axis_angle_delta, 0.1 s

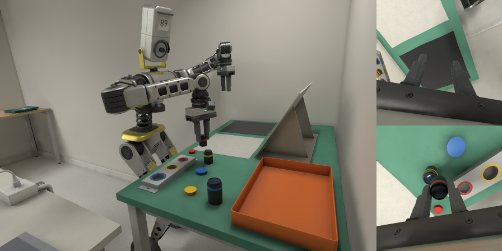R 422 -286 113, 1 0 -100, -50 -86 0, 29. L 400 140 251, 0 0 -100, -71 71 0, 45. Base. Camera 718 -999 366, -43 87 -25, 90 43 -7

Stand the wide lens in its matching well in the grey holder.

right position: -4.6 -1.2 -1.1; rotation: 0.28 0.96 -0.01 0.5; gripper: 1.9
left position: 0.0 0.0 0.0; rotation: 0.60 -0.78 0.18 0.1
